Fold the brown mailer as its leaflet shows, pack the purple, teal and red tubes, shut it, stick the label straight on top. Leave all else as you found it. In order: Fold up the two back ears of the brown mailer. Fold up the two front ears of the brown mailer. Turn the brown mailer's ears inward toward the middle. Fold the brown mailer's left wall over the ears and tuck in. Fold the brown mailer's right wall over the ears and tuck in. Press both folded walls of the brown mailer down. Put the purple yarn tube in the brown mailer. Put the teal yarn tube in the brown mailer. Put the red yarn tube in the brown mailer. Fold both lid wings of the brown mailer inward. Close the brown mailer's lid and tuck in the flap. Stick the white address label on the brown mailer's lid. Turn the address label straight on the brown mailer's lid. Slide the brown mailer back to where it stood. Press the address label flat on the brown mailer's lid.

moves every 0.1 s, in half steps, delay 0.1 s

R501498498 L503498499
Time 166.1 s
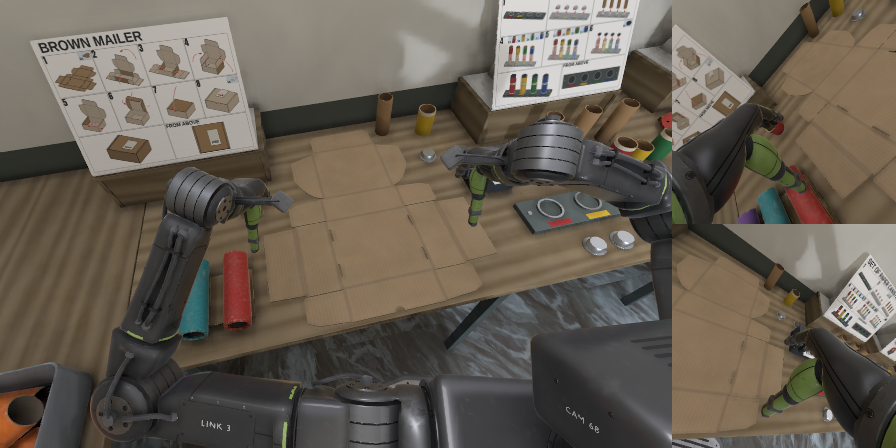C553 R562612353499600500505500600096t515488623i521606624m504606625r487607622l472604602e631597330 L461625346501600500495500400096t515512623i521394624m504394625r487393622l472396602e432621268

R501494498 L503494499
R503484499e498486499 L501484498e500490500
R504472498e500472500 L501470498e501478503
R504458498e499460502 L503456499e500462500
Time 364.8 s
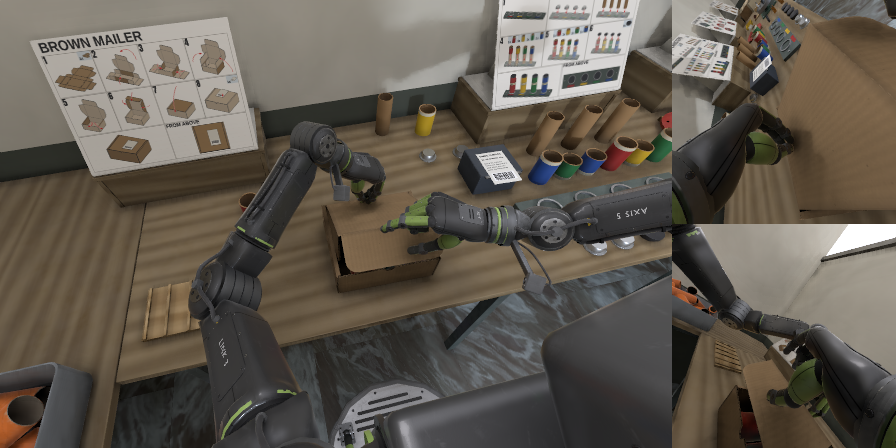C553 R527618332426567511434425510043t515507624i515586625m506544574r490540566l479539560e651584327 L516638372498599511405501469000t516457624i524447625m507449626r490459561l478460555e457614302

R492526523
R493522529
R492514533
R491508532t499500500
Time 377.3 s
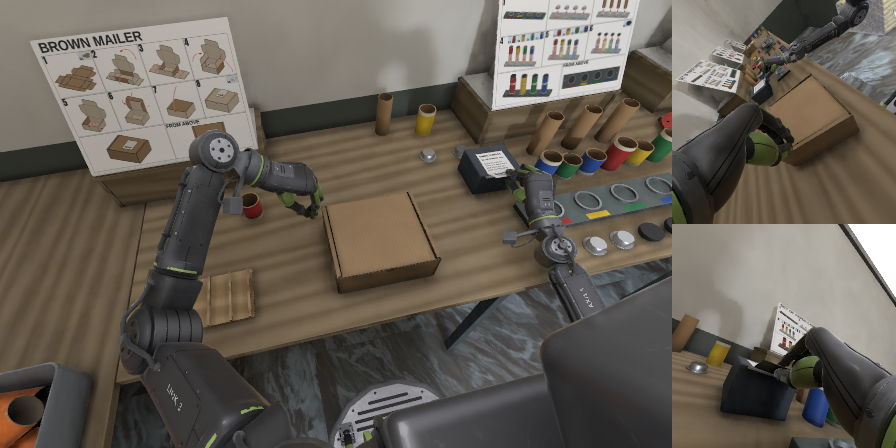C553 R610646399483542589513411544000t515540625i517553626m506544575r490540566l479539559e631658272 L485628355517599504403517480000t516456623i523446625m506450625r490459560l478460555e437614285

R498472506t503526488i504476488r500500497 L510502507496500502500
R497460512t504532484i505475486m500500497r500500497l500500497 L512502508
R496454517t504532485m500500497r500500497e562460541 L510502507498500503500
R497442519t504531486i505473486m500500497r500500497l501501498 L510502507498500503500t500497499
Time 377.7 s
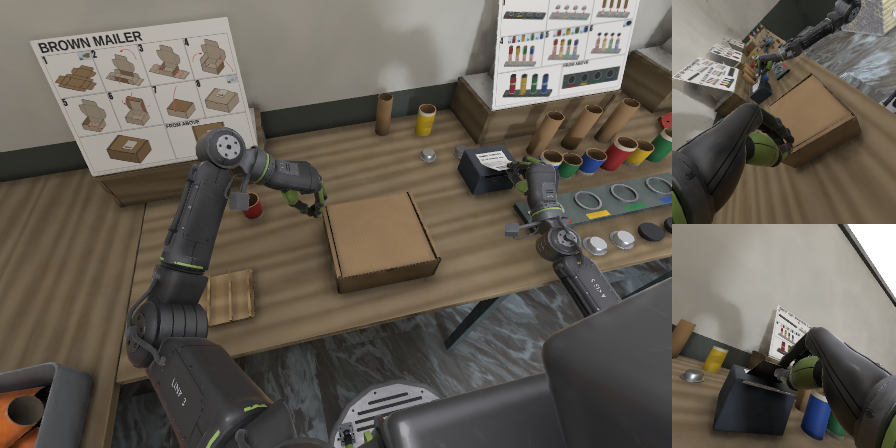C553 R609637402483542589513411544000t514543624i517551625m506544570r490540562l479539556e643651278 L488630357515599501403515480000t516456623i523447625m506451625r490459560l478460555e439613288

R498430513m500500497r500500497l501501498 L512502508496500502500
R502420489t504526489i505474488m500500497r500500497l501501498 L510502507496500502500
R503416463t504517494i504481493m500500497l500500498e569436508 L510502507498500503500
R493424438t504513495i503485494m500500497r500501497l500500498 L510502507498500503500
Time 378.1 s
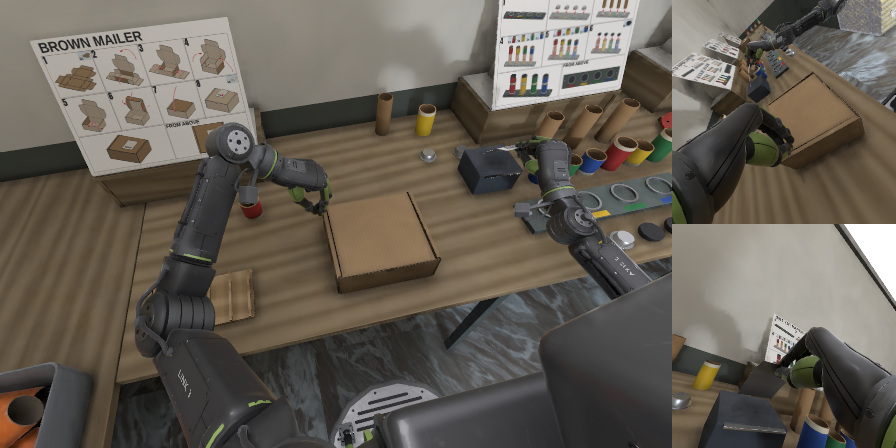C553 R610620399483542589513411544000t514542625i517551625m506544566r491540559l479540553e657639284 L490630359513599498403512480000t516456623i523447625m506451625r490459560l478460555e441613291

R476436427t504516494i503484494m500500497l500500498 L510502507496500502500
R445460430502498501500t504518493i503485494l500501498 L510502507496500502500
R419480441504498501500t503520492i501482492m500501498r499501499e474528507 L509502508498500503500
R406492450504500501500t503523490i500479490e448546516 L509504508498500503500
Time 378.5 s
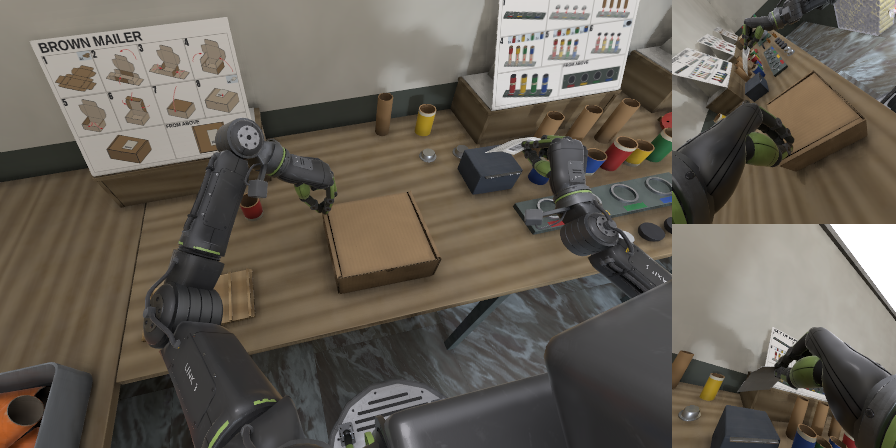C553 R599614386482541589513411544000t515542625i520550626m506544564r490541557l479541551e659637282 L492631361511599496403510480000t516456623i523447625m506451625r490459560l478460555e444612294

R402498452504500501500t503521491i500482492m500501499r499501499l500501499e433556518 L510502507496500502500
R401500454t505515495i501486495r500501499e423558514 L510502507496500502500
R401500454503500502500e416556511 L510502507498500503500
R403500455503500502500t506517494i502485494r500501499e411552508 L512500508498500503500
